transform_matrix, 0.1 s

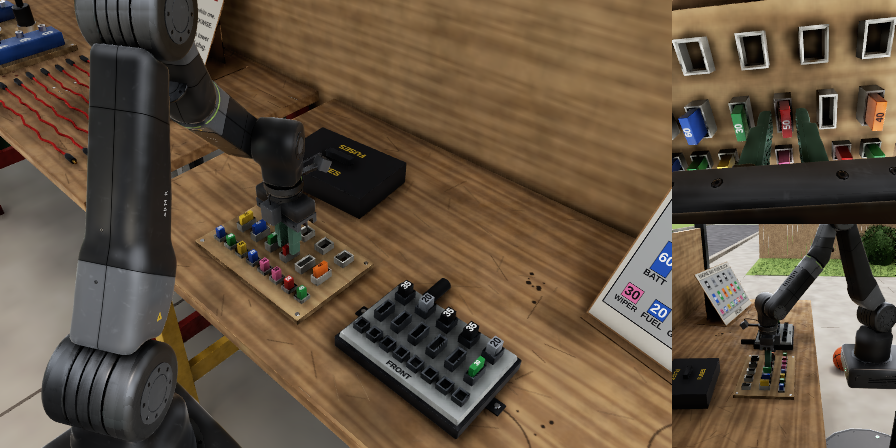R 480 157 47, 1 0 -100, -1 -100 0, 22. Base. Camera -56 -493 795, 55 54 -64, 70 -72 -1
matrix: 1.000 -0.008 0.007 0.480 -0.008 -1.000 0.000 0.157 0.007 0.000 -1.000 0.047; gripper: 0.022
base: 0.000 0.000 0.000

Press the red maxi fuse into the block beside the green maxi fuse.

matrix: 1.000 -0.008 0.006 0.479 -0.008 -1.000 -0.001 0.157 0.006 0.001 -1.000 0.047; gripper: 0.000
